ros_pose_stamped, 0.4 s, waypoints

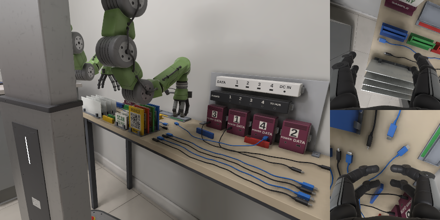R 429 -269 67, 0 -2 -100, 99 11 0, 22, tips 18 -19 131, 18 19 131, -18 18 131, -18 -19 131. L 559 342 143, 2 1 -100, 1 -100 -1, 126, tips 18 74 147, 18 -74 147, -18 -74 147, -18 74 147. Base. Camera -489 -654 367, 86 45 -26, 47 -88 2
right_pose: {position: {x: 0.4293, y: -0.2691, z: 0.0665}, orientation: {x: 0.666, y: 0.746, z: -0.008, w: 0.008}}
right_gripper: {position: 0.0216}
right_thumb: {thumb_x: 0.0183, thumb_y: -0.0187, thumb_z: 0.1309}
right_index: {index_x: 0.0184, index_y: 0.0189, index_z: 0.1309}
right_middle: {middle_x: -0.0184, middle_y: 0.0185, middle_z: 0.1309}
right_ring: {ring_x: -0.0184, ring_y: -0.0186, ring_z: 0.1306}
left_pose: {position: {x: 0.5594, y: 0.3418, z: 0.1430}, orientation: {x: -1.000, y: -0.006, z: -0.011, w: 0.005}}
left_gripper: {position: 0.1261}
left_thumb: {thumb_x: 0.0184, thumb_y: 0.0740, thumb_z: 0.1466}
left_index: {index_x: 0.0184, index_y: -0.0741, index_z: 0.1465}
left_middle: {middle_x: -0.0184, middle_y: -0.0741, middle_z: 0.1465}
left_ring: {ring_x: -0.0184, ring_y: 0.0741, ring_z: 0.1465}
base: {forward: 0.0000, left: 0.0000, turn_left: 0.000}

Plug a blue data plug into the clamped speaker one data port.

right_pose: {position: {x: 0.4458, y: -0.1594, z: 0.0366}, orientation: {x: 0.789, y: 0.615, z: -0.003, w: 0.005}}
right_gripper: {position: 0.0217}
right_thumb: {thumb_x: 0.0183, thumb_y: -0.0186, thumb_z: 0.1309}
right_index: {index_x: 0.0184, index_y: 0.0194, index_z: 0.1312}
right_middle: {middle_x: -0.0184, middle_y: 0.0191, middle_z: 0.1311}
right_ring: {ring_x: -0.0184, ring_y: -0.0185, ring_z: 0.1306}
left_pose: {position: {x: 0.5595, y: 0.3419, z: 0.1429}, orientation: {x: -1.000, y: -0.006, z: -0.011, w: 0.005}}
base: {forward: 0.0002, left: 0.0000, turn_left: 0.000}
